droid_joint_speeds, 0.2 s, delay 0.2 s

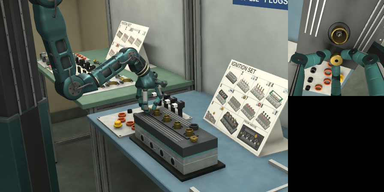R joints -57 2 110 -11 -73 -165, 300 297 124, 0 -1 -100, -76 -65 0, 25, tips 0 -21 152, 17 10 152, -19 11 153. Torso joints 845. Base. Camera 910 -1139 715, -38 87 -33, 92 38 -6

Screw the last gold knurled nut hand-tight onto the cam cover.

[-0.27, 0.35, -0.45, -1.05, -1.11, 2.08, 0.96, 0.000, 0.000, 0.000, 0.000, 0.000, 0.000, 0.000, 0.000, 0.000, 0.000, 0.000, 0.000, 0.00]
